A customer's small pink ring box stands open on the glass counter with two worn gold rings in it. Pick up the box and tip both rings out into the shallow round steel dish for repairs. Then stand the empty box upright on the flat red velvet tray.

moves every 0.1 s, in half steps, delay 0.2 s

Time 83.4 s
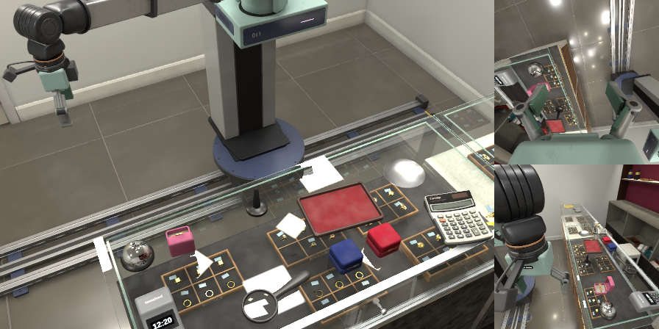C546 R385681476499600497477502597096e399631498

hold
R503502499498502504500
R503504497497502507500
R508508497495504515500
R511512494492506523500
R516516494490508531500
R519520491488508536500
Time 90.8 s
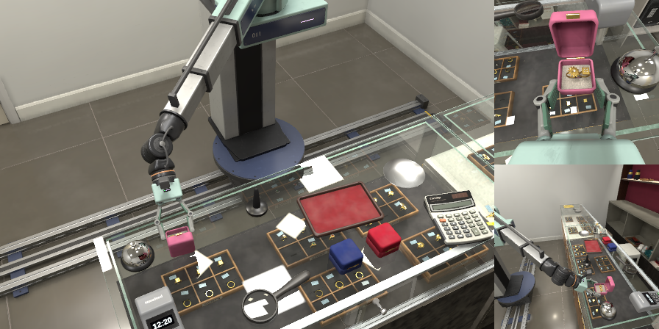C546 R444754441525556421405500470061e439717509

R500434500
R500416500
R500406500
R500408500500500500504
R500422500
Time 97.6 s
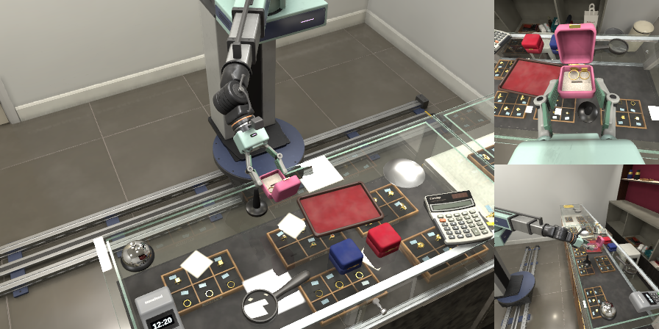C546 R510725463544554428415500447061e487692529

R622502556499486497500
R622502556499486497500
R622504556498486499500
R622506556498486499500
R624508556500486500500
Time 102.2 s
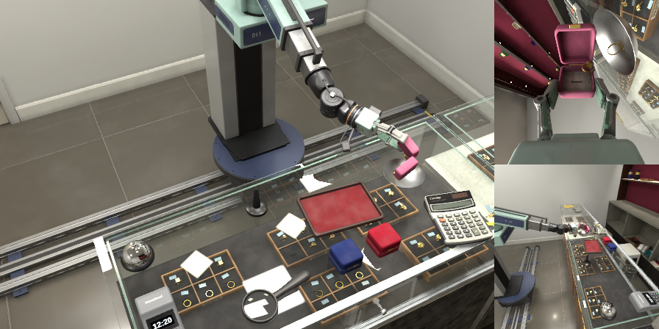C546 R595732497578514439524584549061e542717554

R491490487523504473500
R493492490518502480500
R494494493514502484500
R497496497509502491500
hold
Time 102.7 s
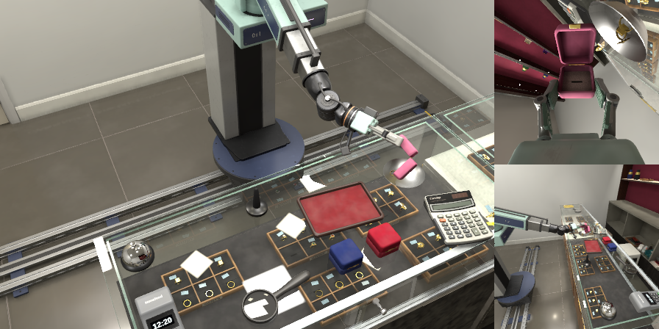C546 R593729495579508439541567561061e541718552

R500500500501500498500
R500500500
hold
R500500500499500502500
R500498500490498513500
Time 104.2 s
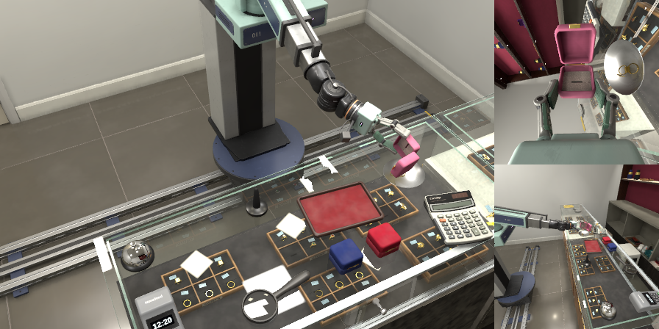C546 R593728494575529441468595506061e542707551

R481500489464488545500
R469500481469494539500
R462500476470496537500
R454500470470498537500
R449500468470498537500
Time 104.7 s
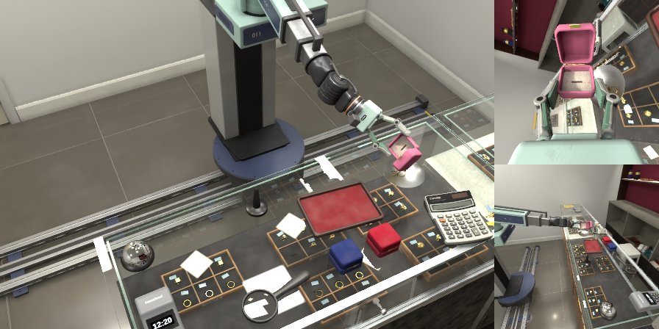C546 R589728492570537439440577479061e541702550

R442502463470498537500
R437502460470498537500
R433506459470498537500
R430508457472498538500
R425512453472498538500
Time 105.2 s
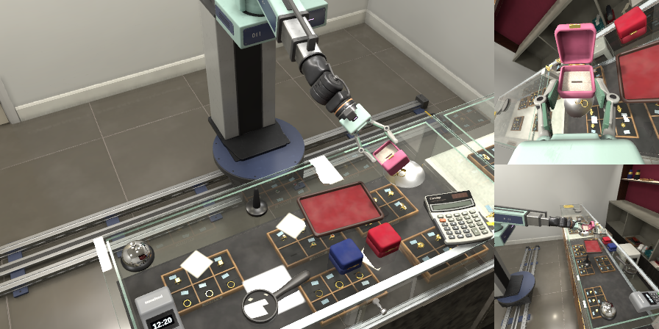C546 R578728485561541431423551462061e535701547

R421516451472498538500
R418526449470498537500
R418536449470498537500
R420556448474498532500
R427574453479500528500
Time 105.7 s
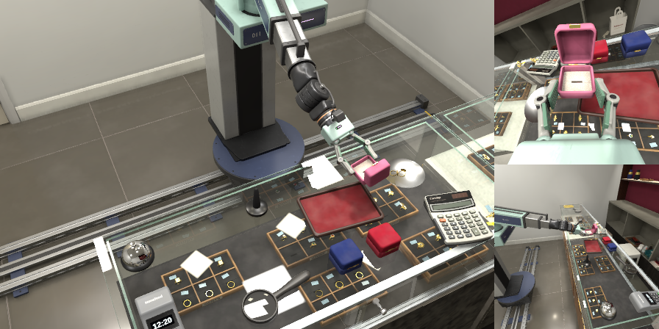C546 R561732474551540424414519453061e526706541

R447584467
R465582480494500508500
R484566491498500504500
R495548498
R498528499
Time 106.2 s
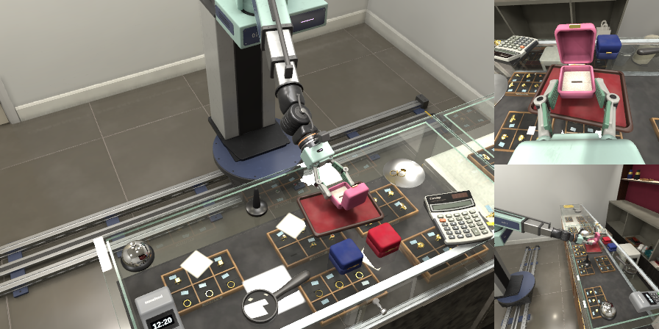C546 R548749466545537419413500451061e519720536

hold
R500502500
hold
hold
R500502500500500500514
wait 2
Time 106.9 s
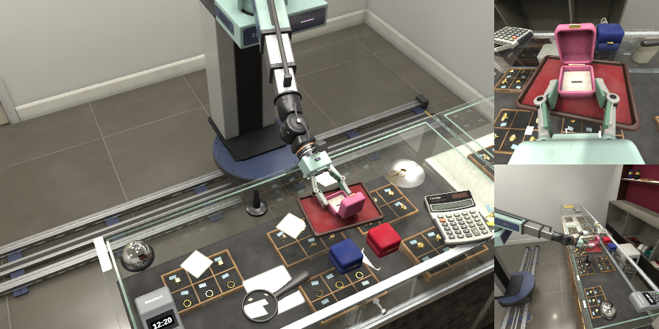C546 R548752466545537419413500451061e519723536

hold
hold
hold
R498494504
R495482511
R488462521501500503500
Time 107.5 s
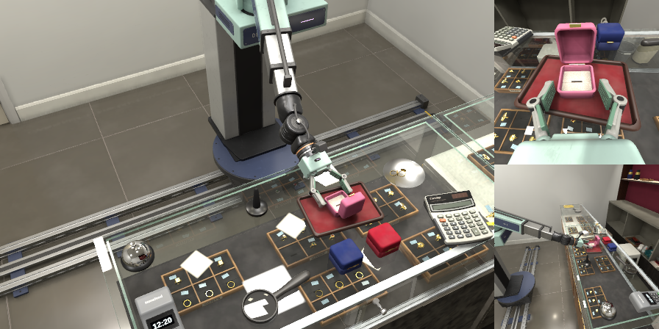C546 R548752466545537419413500451075e519723536

R483444532505500504500
R477426540508500506500
R473414549515500507500
R472410551518500508500
R474416547519500511500
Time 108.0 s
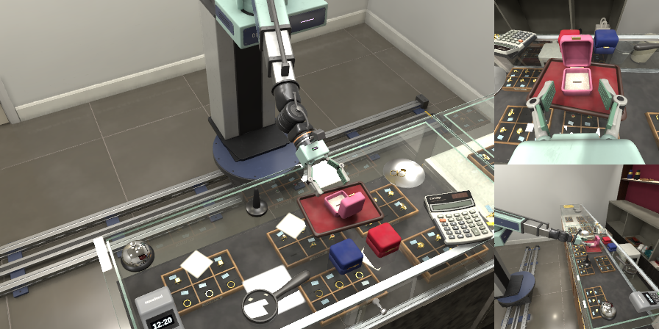C546 R545740473544542421413499451075e517710542

R477432540519500511500
R482450529517500510500
R487468518
R494484508507500503500
hold
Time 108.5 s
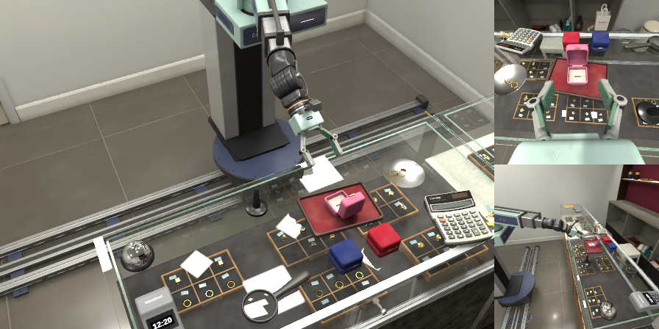C546 R540726481541555427413500451075e514692547

hold
hold
hold
hold
hold
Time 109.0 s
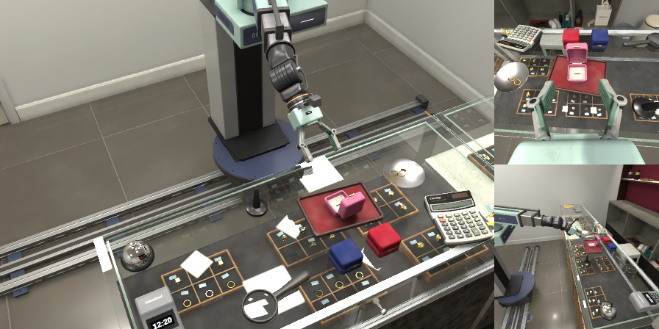C546 R540725482540557428413500451075e514691547

hold
hold
hold
hold
hold
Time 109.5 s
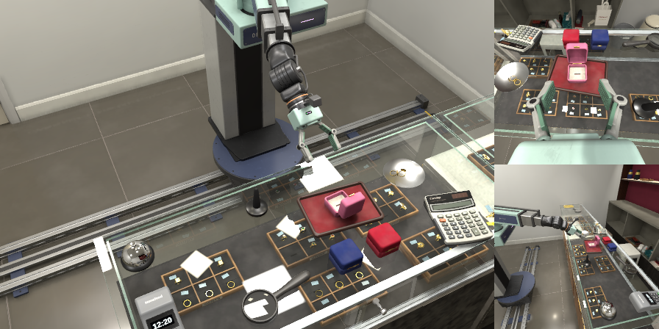C546 R540725482541557428413500451075e514691547

done
